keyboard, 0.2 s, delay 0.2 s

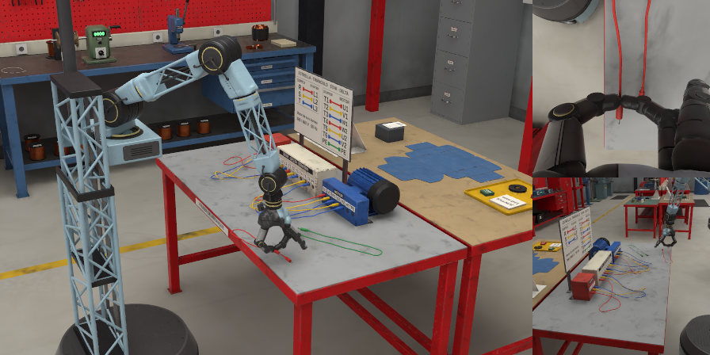R 32 1174 2190, 3 100 1, 88 -3 48, 0, tips 0 -13 158, 30 112 167, 0 8 160, -30 107 170. Camera 1222, 0 38 93, 100 0 0

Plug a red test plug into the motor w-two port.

> d1 r17 w38 i1 q8 l1 thumb 0 1 -1 index 0 -1 0 middle 0 -1 -1 ring 0 -5 2
